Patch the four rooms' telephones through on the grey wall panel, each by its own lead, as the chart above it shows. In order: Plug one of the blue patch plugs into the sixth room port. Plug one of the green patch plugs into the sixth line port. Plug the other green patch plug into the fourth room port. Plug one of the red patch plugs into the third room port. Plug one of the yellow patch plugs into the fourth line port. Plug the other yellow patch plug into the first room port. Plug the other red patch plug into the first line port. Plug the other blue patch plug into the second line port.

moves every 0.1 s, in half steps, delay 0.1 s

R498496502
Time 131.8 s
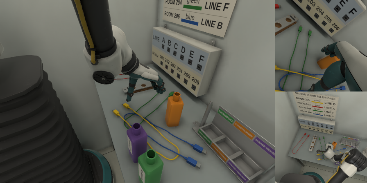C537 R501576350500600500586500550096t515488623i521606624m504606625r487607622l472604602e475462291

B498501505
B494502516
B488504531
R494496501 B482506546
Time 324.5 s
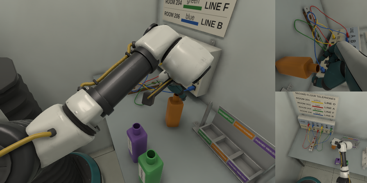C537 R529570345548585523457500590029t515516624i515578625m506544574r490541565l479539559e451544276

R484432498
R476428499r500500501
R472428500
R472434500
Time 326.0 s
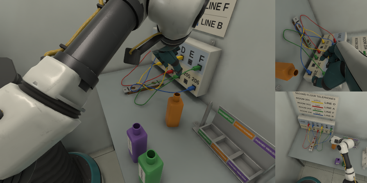C537 R522548345548585523457500590029t515516624i515578625m506543574r490540566l479539559e454533267

done
